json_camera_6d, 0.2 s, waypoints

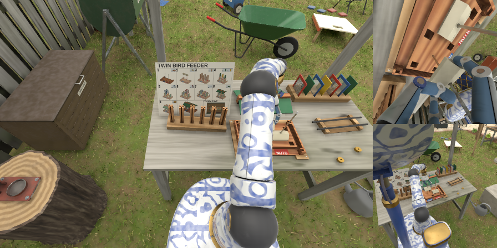R 375 -21 833, -1 85 52, 0 52 -85, 72, tips 0 28 102, 46 23 149, -46 23 149. Base. Head 0 54. Camera 1593, 0 -59 -81
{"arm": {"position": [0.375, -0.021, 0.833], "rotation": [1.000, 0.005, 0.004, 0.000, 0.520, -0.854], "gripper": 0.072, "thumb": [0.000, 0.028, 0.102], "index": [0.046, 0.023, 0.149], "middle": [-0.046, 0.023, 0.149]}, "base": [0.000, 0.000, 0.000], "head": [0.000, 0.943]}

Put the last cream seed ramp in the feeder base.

{"arm": {"position": [0.375, 0.003, 0.867], "rotation": [1.000, 0.004, 0.002, -0.001, 0.524, -0.852], "gripper": 0.057, "thumb": [0.000, 0.028, 0.101], "index": [0.032, 0.021, 0.148], "middle": [-0.032, 0.021, 0.148]}, "base": [0.000, 0.000, 0.000], "head": [0.002, 0.943]}
